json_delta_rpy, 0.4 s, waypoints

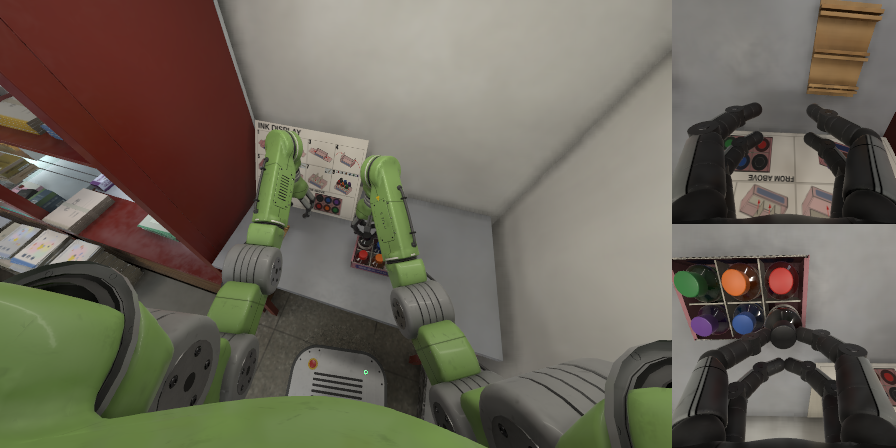R 515 -42 100, 0 0 -100, 13 99 0, 22, tips 18 -19 146, 18 19 146, -18 7 142, -18 -6 142. L 564 205 112, 0 0 -100, 13 99 0, 47, tips 19 32 147, 18 -32 147, -18 -32 147, -18 32 147. Base. Camera 105 10 721, 56 7 -83, 13 -99 0

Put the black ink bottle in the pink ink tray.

{"right": {"position": {"x": -0.2, "y": 0.4, "z": -34.8}, "rotation": {"roll": 0.0, "pitch": 0.0, "yaw": -0.1}, "grip": 0.06, "thumb": {"thumb_x": 0.0, "thumb_y": 11.7, "thumb_z": -4.1}, "index": {"index_x": 0.0, "index_y": -15.8, "index_z": -6.0}, "middle": {"middle_x": 0.0, "middle_y": -2.4, "middle_z": -1.2}, "ring": {"ring_x": 0.0, "ring_y": 3.2, "ring_z": -1.3}}, "left": {"position": {"x": -0.1, "y": -0.2, "z": 0.0}, "rotation": {"roll": 0.1, "pitch": 0.0, "yaw": 0.0}, "thumb": {"thumb_x": 0.0, "thumb_y": 0.1, "thumb_z": 0.0}, "index": {"index_x": 0.0, "index_y": -0.1, "index_z": -0.1}, "middle": {"middle_x": 0.0, "middle_y": -0.1, "middle_z": -0.1}, "ring": {"ring_x": 0.0, "ring_y": 0.4, "ring_z": -0.1}}}
